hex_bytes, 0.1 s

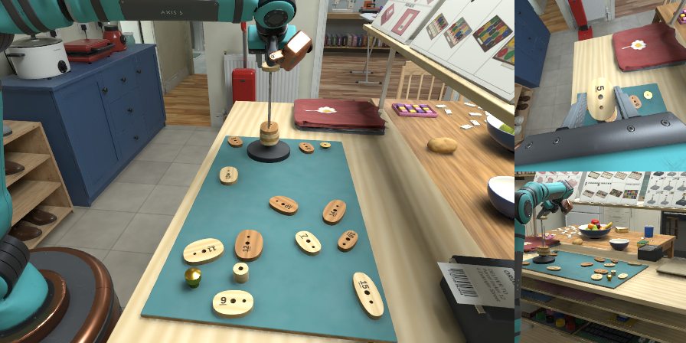R 37 178 857, 3 69 73, 100 0 -4, 49. Camera 461, 0 52 86, 100 0 0

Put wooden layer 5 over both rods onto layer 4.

7F480180D800800800A72
